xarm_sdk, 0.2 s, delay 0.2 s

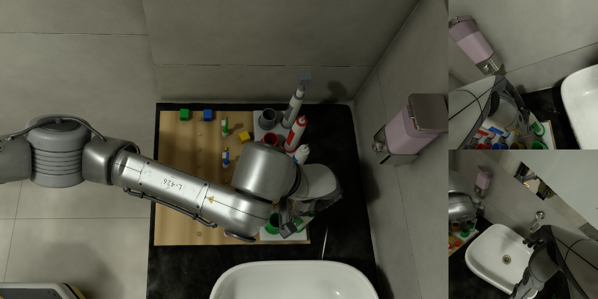R 619 61 388, 0 0 -100, 100 0 0, 104, tips 9 -10 133, 25 112 135, 7 113 135, -11 113 131. L 826 335 161, 7 -16 -99, -93 -36 -1, 5, tips 17 -35 123, 18 -66 124, 7 -47 73, -11 -44 65. Camera 622 135 926, 4 39 -92, 100 0 5
right.set_servo_cartesian([619.0, 60.9, 388.3, -179.9, 0.1, 90.0])
right.set_gripper_position(850)
right.move_thumb(8.8, -9.9, 133.1)
right.move_index(24.9, 112.2, 134.9)
right.move_middle(6.5, 112.7, 135.3)
right.move_ring(-11.4, 113.1, 131.4)
left.set_servo_cartesian([825.9, 335.5, 161.3, -179.7, -9.9, -68.9])
left.set_gripper_position(42)
left.move_thumb(17.1, -35.4, 122.6)
left.move_index(18.4, -66.3, 123.5)
left.move_middle(7.1, -47.1, 73.4)
left.move_ring(-10.8, -44.4, 65.1)

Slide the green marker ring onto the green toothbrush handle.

right.set_servo_cartesian([618.9, 60.9, 388.3, -179.9, 0.1, 90.0])
left.set_servo_cartesian([825.8, 335.5, 161.2, -179.7, -9.9, -68.9])
left.set_gripper_position(76)
left.move_thumb(17.1, -32.0, 122.6)
left.move_index(18.5, -69.8, 123.5)
left.move_middle(7.1, -47.2, 75.4)
left.move_ring(-10.8, -44.4, 67.1)
